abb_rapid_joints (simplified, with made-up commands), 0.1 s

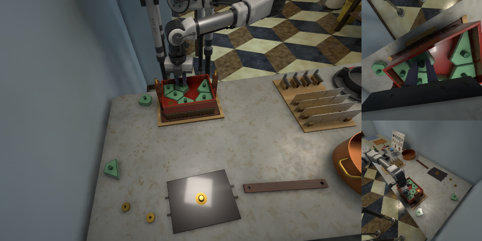R joints -62 93 93 145 91 86 111, 524 -51 111, 1 0 -100, 24 97 0, 21. Torso joints 666. Base. Camera 1078 -57 623, -56 -2 -83, 9 99 -9
MoveAbsJ [-62.0,92.8,93.3,144.5,91.4,85.7,111.2], v10, fine, tool0;
g_MoveTo 20.7;
Set_torso [666.0];
Set_base [0.0,0.0,0.0];

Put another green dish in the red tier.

MoveAbsJ [-59.3,94.2,87.8,145.2,86.1,87.7,108.2], v300, fine, tool0;
Set_base [0.2,0.2,0.0];
